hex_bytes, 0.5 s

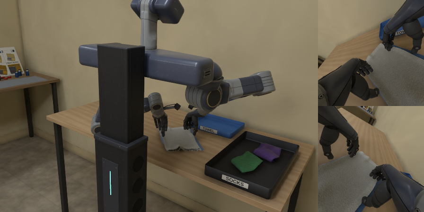R 189 607 1419, -10 99 -4, -48 -2 88, 65, tips 15 7 124, 21 87 125, 4 86 125, -13 87 122, -28 89 109. L 46 608 1392, 10 99 1, -13 2 -99, 51, tips 15 -14 125, 21 -80 125, 4 -80 126, -12 -81 121, -27 -83 110. Base. Camera 661, 1 32 95, 100 -3 0

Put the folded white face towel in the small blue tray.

8147B08FF7C37E183A52D80080080080080080080080080080080080080080080083E82090D8177F5846766800800800800800800800800800800800800800800800800800800
